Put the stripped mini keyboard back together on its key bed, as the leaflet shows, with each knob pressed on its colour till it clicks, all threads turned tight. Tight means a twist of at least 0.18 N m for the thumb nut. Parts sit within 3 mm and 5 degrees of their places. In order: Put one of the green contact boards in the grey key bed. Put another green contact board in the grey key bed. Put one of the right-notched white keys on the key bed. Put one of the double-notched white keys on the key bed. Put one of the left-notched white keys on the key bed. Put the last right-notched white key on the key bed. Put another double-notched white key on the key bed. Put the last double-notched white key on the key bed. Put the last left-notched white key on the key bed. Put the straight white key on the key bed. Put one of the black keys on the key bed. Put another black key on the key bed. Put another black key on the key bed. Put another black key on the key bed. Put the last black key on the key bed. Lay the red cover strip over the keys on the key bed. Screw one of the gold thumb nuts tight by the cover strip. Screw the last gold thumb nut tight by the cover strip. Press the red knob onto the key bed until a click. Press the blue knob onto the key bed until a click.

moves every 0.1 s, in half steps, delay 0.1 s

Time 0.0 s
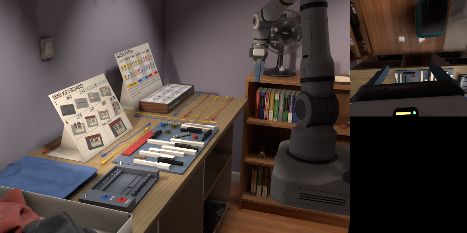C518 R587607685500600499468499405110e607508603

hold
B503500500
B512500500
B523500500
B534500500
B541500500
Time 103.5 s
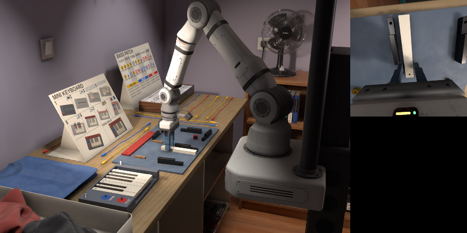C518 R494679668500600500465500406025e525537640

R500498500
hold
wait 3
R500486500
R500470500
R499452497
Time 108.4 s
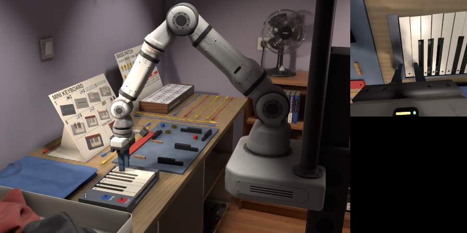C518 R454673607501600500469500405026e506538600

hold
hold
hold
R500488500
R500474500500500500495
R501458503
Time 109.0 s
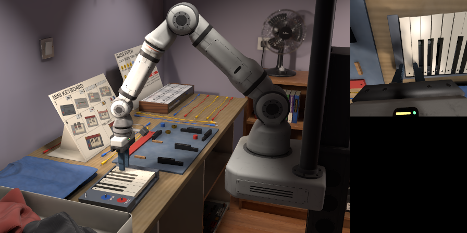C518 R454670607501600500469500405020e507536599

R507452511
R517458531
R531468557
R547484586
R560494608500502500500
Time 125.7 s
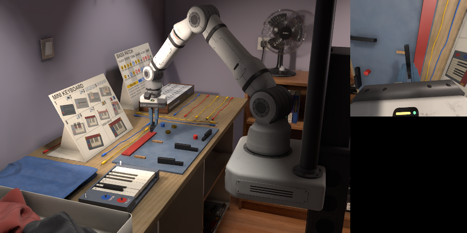C518 R475662690500600500400500509010e524539641

R467500368498456499500
R469500369498456499500
R467500370498456499500
R467500370498456499500
R467500368498456499500
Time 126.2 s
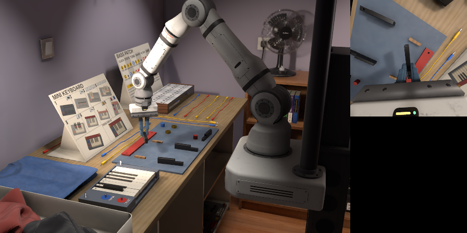C518 R465662653501600500406501466010e518533623

R467500368499456502500
R467500370499456502500
R467500370498458499500
R467500370498458499500
R465500367498456499500
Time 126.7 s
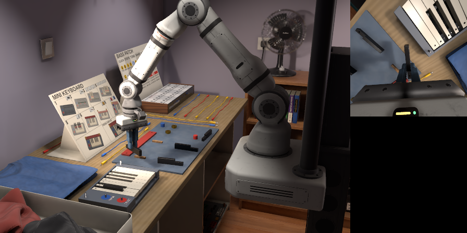C518 R457662620501600500425501433010e513531606

R467498368498456499500
R467498370498456499500
R468500373497456501500
R468500377499458502500
R473502395500466500500
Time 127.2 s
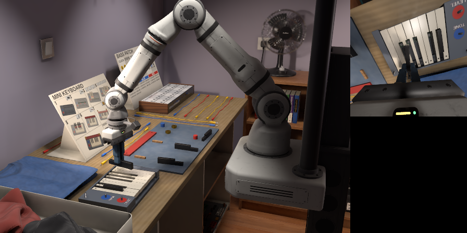C518 R449662590501600500453500412010e509533588

R479508419498474499500
R487520451498484499500
R493528477499492502500
R498530493
R500524500
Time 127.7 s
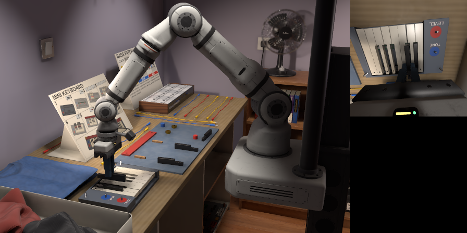C518 R445667575501600500469500405010e505538582

R500514500
hold
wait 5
R502500501
R502502501
R502506501
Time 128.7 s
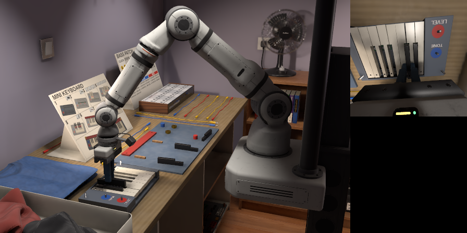C518 R445669575500600500469500405010e504539582

R500508500
R500508500
R500508500
R502510501
R500512500
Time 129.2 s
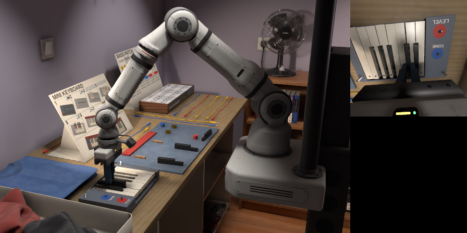C518 R445671576500600500469500405010e503540582

R500512500
R500508500
hold
hold
hold
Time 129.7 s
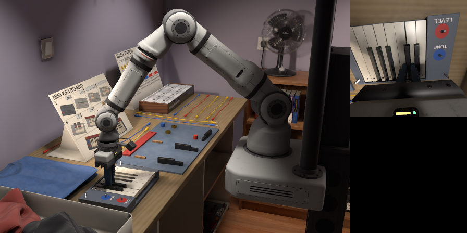C518 R445673576500600500469500405010e502541582

R500500500501500498510
R500500500501500498504
hold
hold
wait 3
R500486500
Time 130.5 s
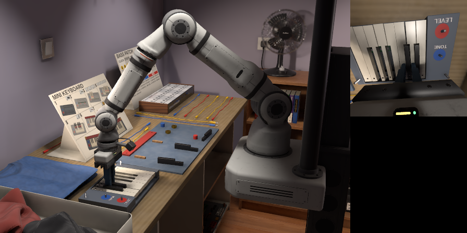C518 R445674576501600500469501405014e502541581

R502472501499500502506
R503458503
R509454511500496500500
R521458531501490498500
R537470553501484498500
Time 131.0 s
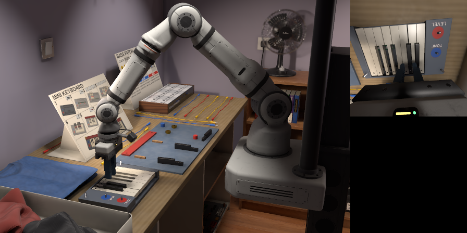C518 R447664578501600500472501404020e508535583

R555484580500476500500
R567494599500468500500
R576500611500464500500
R579500614500462500500
R581500615501462498500
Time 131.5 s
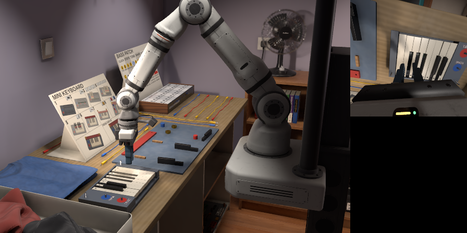C518 R466662605500600499502499400020e517527597

R581500615503462499500
R579500614503464499500
R578500616502464501500
R580500617500462500500
R580500617501462498500
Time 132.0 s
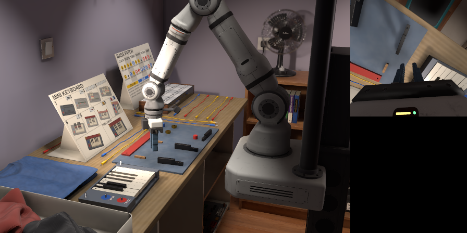C518 R485662631500600499531499405020e527522613

R580500617503462499500
R578500618503462499500
R580500617503462499500
R580500617503464499500
R580500617502464501500
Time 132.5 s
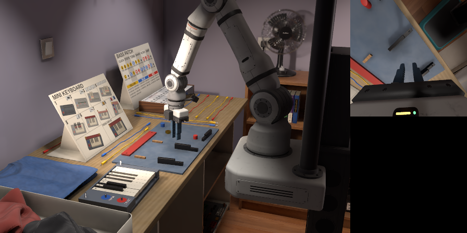C518 R505662660500600500560500420020e538522629

R580500617503462499500
R580500618503462499500
R578500616501462498500
R577508613501464498500
R573516608503466499500
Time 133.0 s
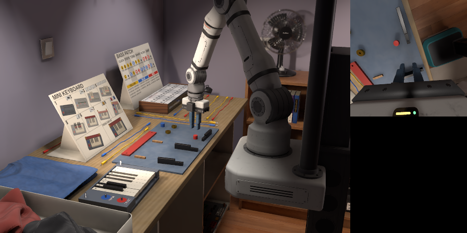C518 R525663689500600500583500444020e550526644

R560532589503472499500
R543540566500480500500
R525540538500488500500
R511532518
R502518505503498499500
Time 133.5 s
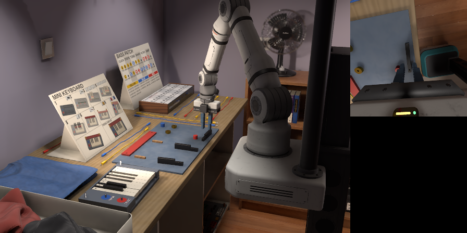C518 R535671703500600499591500458020e554534656

hold
hold
hold
hold
R498504499
R499510497
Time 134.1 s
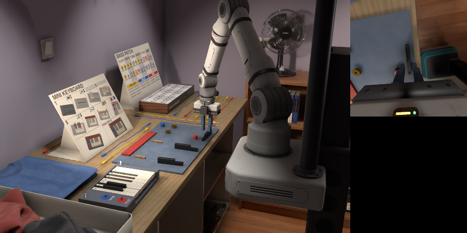C518 R535672703500600500591500458020e553535656

R499520497
R501524498
R500522500
R500514500
R500508500
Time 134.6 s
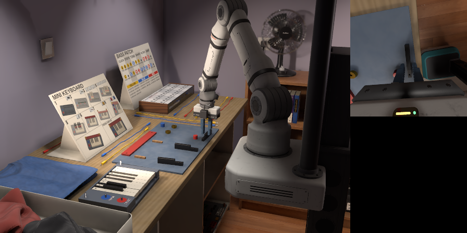C518 R535677703500600500591500458020e552538659

hold
hold
R500498500500500500480
hold
hold
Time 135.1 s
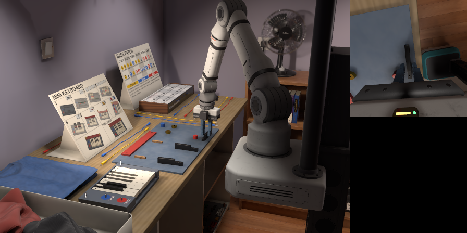C518 R535678703500600500591500458014e552538659

hold
hold
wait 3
R500488500
R500472500
R499452497
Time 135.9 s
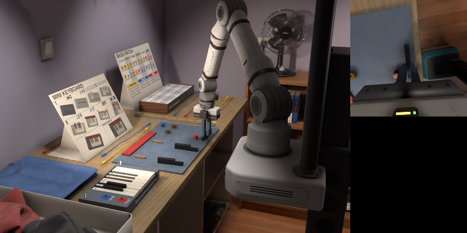C518 R535675703500600500591500458010e553536658

R494442492500504500500
R480442472500510500500
R464450450500518500500
R446468424500526500500
R431486404498534499500
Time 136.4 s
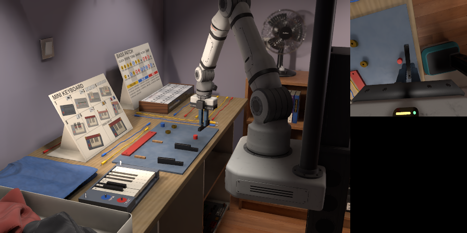C518 R528662694500600501585500448010e551527646

R421498392497538501500
R416500388497540501500
R415500384499540502500
R415500384499542502500
R415500384497542501500
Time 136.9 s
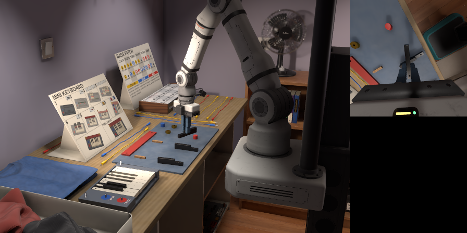C518 R507662666501600501562500422010e540523631

R415500386497542501500
R415500386497540501500
R415500384499540502500
R415500384499542502500
R415500384497542501500
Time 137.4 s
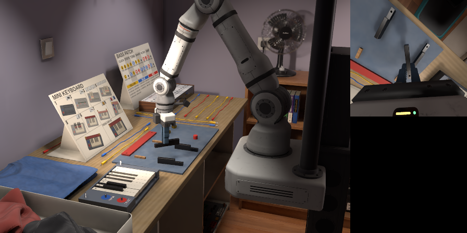C518 R484662634501600501526501404010e528523615

R415500384497542501500
R415500384497542501500
R415500384497540501500
R415500386498540499500
R416500388498540499500
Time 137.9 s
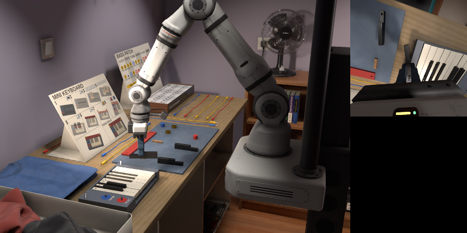C518 R465662608501600500494501400010e517527599

R419500392497540501500
R432502409499532502500
R448506431499524502500
R469518460497516501500
R486526480
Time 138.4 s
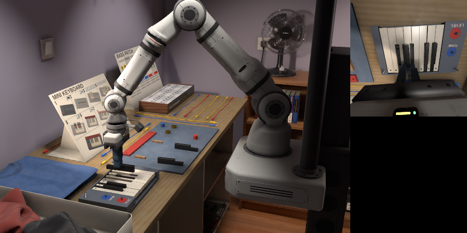C518 R449665587501600500468500405010e509533589

R494528494500502500500
R499522497
R500514500500500500500
hold
hold
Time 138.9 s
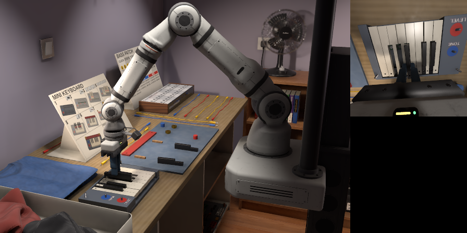C518 R449669587501600500468500405010e506536588

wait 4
R501502498
R501506498
R501508498
R500508500
R502508501
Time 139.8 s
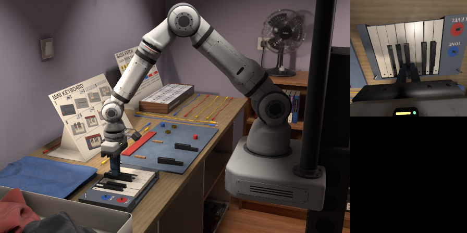C518 R449670587501600500468500405010e505537588

R502510501
R500512500
R500512500
R500510500
R500506500
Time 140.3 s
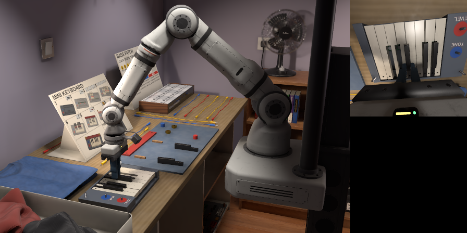C518 R449673587501600500468500405010e504539588

hold
R500502500
hold
hold
hold
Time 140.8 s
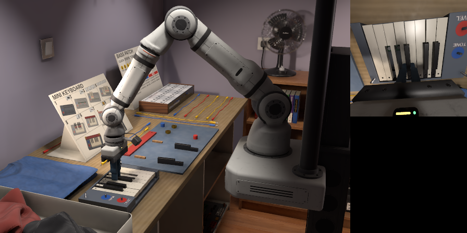C518 R449673587501600500468500405010e503539588

R500498500500500500510
R500498500500500500504
hold
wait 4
R502488501
R502474501500500500506
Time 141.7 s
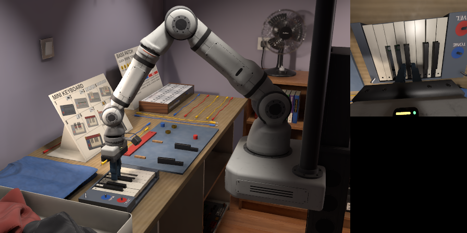C518 R449672587501600500468500405014e504539588

R503458503
R510454508
R526458524
R545470541500498500500
R565484563500496500500
